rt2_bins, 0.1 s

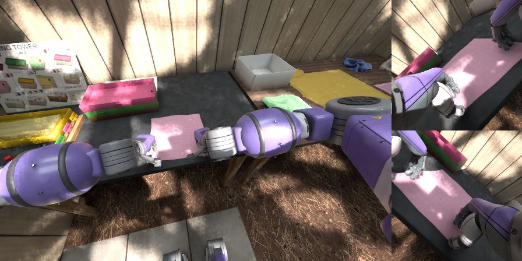R 437 -99 15, 1 -6 -100, 99 12 0, 31, tips 14 22 125, 21 68 125, 4 67 125, -13 67 122. L 452 102 16, 3 5 -100, -98 20 -2, 30, tips 15 -24 125, 21 -72 126, 4 -67 125, -13 -67 122. Base. Camera 168 -16 481, 61 -13 -78, -21 -98 0

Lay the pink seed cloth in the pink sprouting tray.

0 128 128 128 128 128 128 204 128 128 128 128 127 128 128 127 128 128 127 128 128 128 128 128 128 128 195 128 126 128 128 128 128 128 129 128 128 129 128 128 128 128
